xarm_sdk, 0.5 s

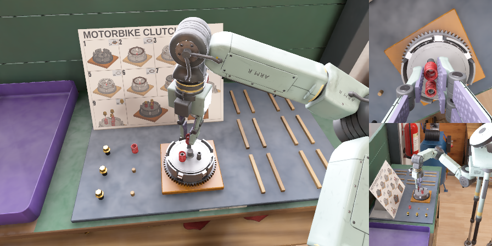R 633 128 129, 0 0 -100, -50 -87 0, 17. Camera 225 178 590, 69 -7 -72, -9 -100 0
arm.set_servo_cartesian([633.5, 127.9, 128.7, -180.0, 0.0, -30.1])
arm.set_gripper_position(121)

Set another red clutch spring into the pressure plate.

arm.set_servo_cartesian([633.3, 128.0, 105.7, -179.9, 0.0, -30.0])
arm.set_gripper_position(87)
